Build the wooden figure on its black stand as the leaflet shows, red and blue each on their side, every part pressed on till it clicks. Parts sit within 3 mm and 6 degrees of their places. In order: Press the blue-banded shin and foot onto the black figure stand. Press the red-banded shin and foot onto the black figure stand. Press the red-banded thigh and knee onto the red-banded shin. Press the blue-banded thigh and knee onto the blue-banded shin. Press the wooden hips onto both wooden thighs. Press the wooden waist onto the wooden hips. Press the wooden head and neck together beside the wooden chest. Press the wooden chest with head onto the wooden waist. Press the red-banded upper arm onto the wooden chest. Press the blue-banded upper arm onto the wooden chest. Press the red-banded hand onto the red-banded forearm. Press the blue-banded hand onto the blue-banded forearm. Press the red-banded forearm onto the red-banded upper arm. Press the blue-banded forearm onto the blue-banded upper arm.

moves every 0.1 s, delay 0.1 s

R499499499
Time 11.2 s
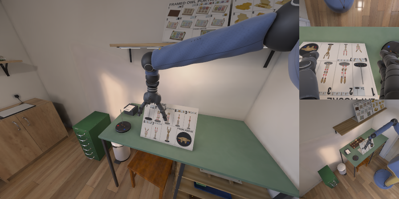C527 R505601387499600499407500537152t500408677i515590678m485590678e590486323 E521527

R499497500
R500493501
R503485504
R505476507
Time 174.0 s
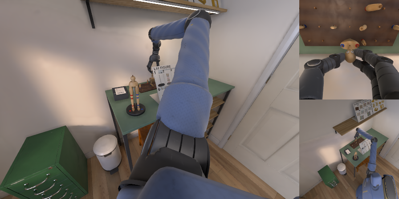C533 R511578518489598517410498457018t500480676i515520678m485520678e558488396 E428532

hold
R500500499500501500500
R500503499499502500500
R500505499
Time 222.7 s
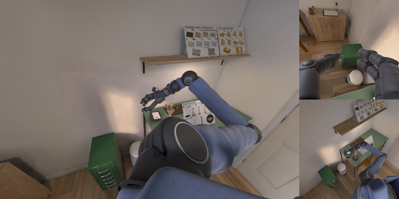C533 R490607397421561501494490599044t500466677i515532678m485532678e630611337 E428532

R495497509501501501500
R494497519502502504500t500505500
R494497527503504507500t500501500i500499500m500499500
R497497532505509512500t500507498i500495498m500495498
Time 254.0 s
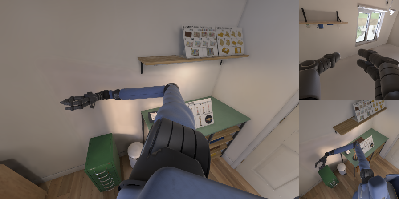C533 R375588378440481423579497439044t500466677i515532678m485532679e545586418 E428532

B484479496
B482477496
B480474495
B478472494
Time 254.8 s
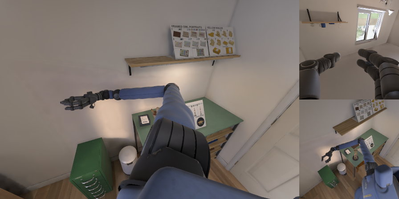C533 R375588378440481423579497439044t500466677i515532678m485532679e545586418 E428532

B471463493
B470462493
B469461493
B467459492
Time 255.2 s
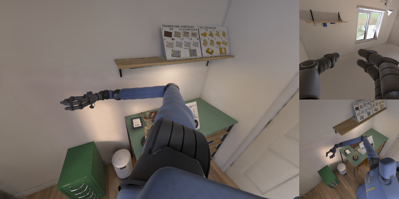C533 R375588378440481423579497439044t500466677i515532678m485532679e546586418 E428532

B467458492
B466457492
B466457491
B465456491
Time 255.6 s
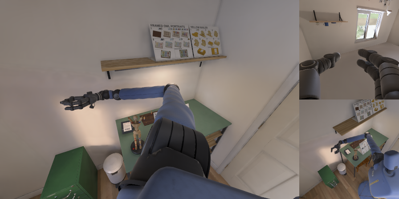C533 R375588378440481423579497439044t500466677i515532678m485532679e546586418 E428532

B464455491
B464455492
B464455492
B464454491
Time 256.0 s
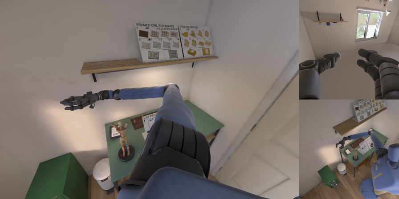C533 R375587378440481423579497439044t500466677i515532678m485532679e546586418 E428532

B464454491
B464455491
B465456492
B466456492
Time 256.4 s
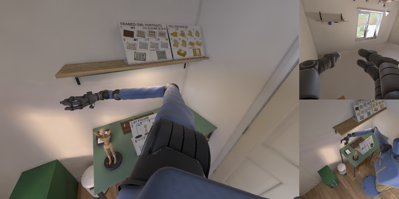C533 R375588378440481423579497439044t500466677i515532678m485532679e546586418 E428532

B466456492
B466457492
B467459492
B468460492
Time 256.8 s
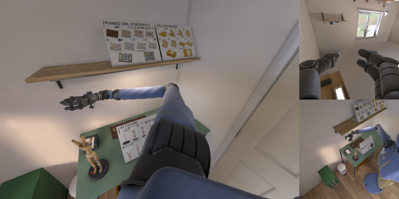C533 R374588378440481423579497439044t500466677i515532678m485532679e543586416 E428532

B469461492
B469461492
B471463493
B473465494
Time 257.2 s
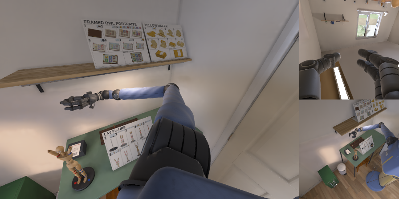C533 R374588378440481423579497439044t500466677i515532678m485532679e545586418 E428532

B474468494
B475469494
B477470494
B479473495
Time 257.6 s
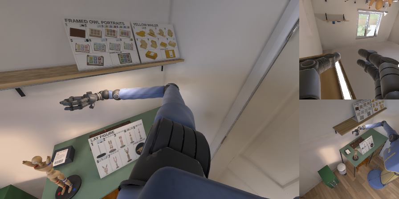C533 R374587377440481423579497439044t500466677i515532678m485532679e544586417 E428532

B480475495
B482478496
B484479496
B486481497
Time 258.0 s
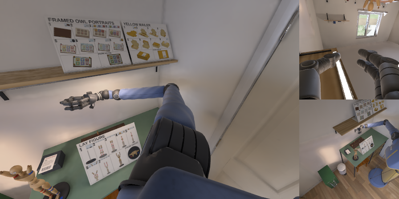C533 R374588377440481423579497439044t500466677i515532678m485532679e544586417 E428532

B488484497
B489487497
B491489498
B494492499
